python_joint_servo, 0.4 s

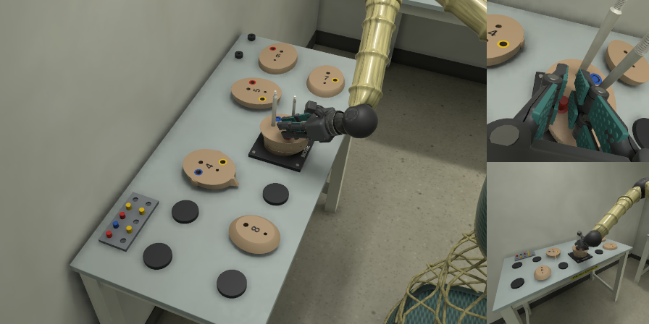R joints 110 34 53 132 32 88 124, 700 -124 915, 82 -21 -53, -25 -97 0, 12. Torso joints 598. Base. Camera 483 945 1932, 21 -65 -73, -95 -31 0
arm.servo_j([1.925, 0.600, 0.922, 2.299, 0.559, 1.529, 2.164])
arm.gripper.move(0.012)
torso.move(0.598)
base.move(0.000, 0.000, 0.000)

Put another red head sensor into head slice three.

arm.servo_j([1.918, 0.598, 0.919, 2.297, 0.551, 1.529, 2.168])
arm.gripper.move(0.000)
